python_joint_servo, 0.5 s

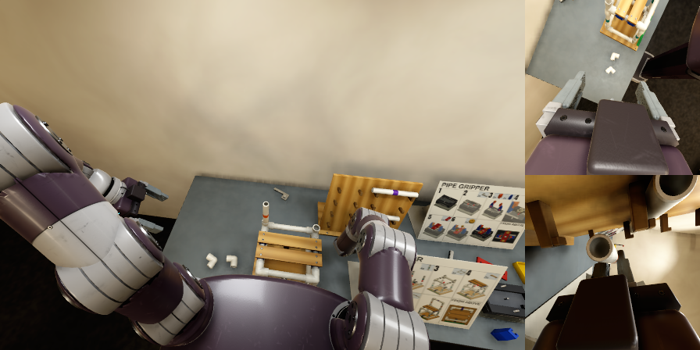R joints 14 94 28 56 52 -81 -106, 457 -471 118, 39 -91 -13, 28 -2 96, 20. L joints 55 11 15 116 -153 -61 32, 278 343 441, 13 -49 -86, -97 -26 0, 94. Torso joints 879. Base. Camera 18 10 989, 62 8 -78, 13 -99 0
right.servo_j([0.252, 1.637, 0.495, 0.976, 0.914, -1.418, -1.852])
right.gripper.move(0.020)
left.servo_j([0.956, 0.190, 0.264, 2.027, -2.676, -1.073, 0.567])
left.gripper.move(0.094)
torso.move(0.879)
base.move(0.000, 0.000, 0.000)

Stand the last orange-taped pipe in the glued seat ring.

right.servo_j([0.281, 1.601, 0.503, 1.000, 0.945, -1.420, -1.841])
right.gripper.move(0.000)
